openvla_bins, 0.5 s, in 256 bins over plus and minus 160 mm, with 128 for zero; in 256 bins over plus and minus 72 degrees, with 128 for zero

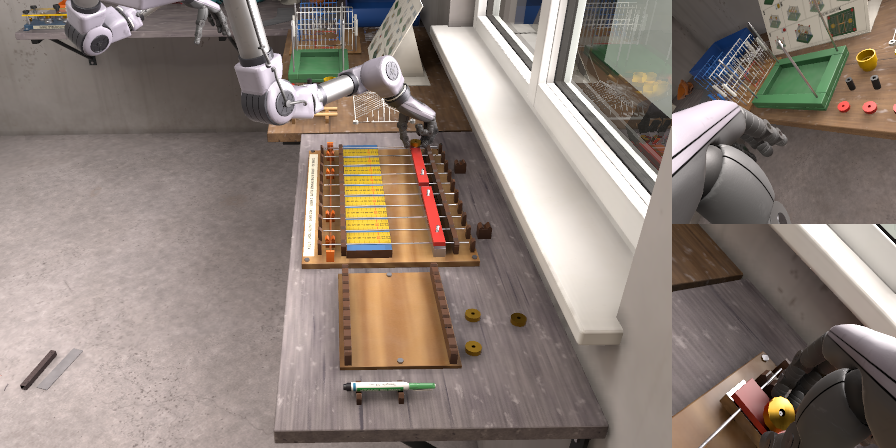R 204 -211 1630, 1 85 52, 96 -16 25, 28, tips 15 25 124, 22 68 126, 5 68 126, -11 40 65, -27 38 58. L -385 -583 1967, 1 85 53, -64 42 -65, 96, tips 15 12 123, 26 -105 124, 5 -106 125, -16 -106 122, -40 -102 103. Base. Camera 743, -1 -85 -53

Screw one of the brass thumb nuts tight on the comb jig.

128 128 128 126 42 74 75 128 128 128 128 128 128 128 128 127 128 128 128 128 128 128 128 128 128 128 128 128 255 128 128 128 128 128 128 128 128 128 128 128 128 128 128 128 128 128 128
